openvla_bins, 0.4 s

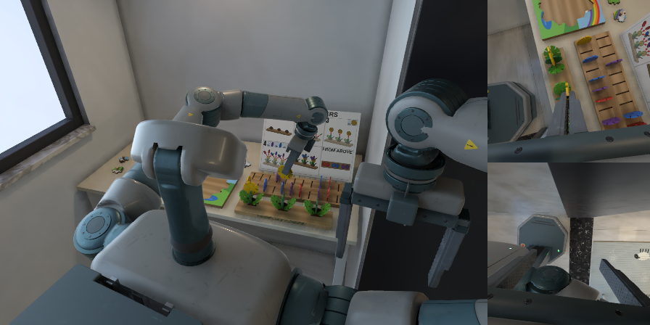R 228 160 514, 5 84 54, 89 20 -40, 128. L 153 28 1142, -25 72 65, 44 -51 74, 3. Base. Camera 845, -5 -84 -54

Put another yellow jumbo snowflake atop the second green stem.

128 128 128 128 128 128 255 126 153 136 128 115 122 1 128 128 128
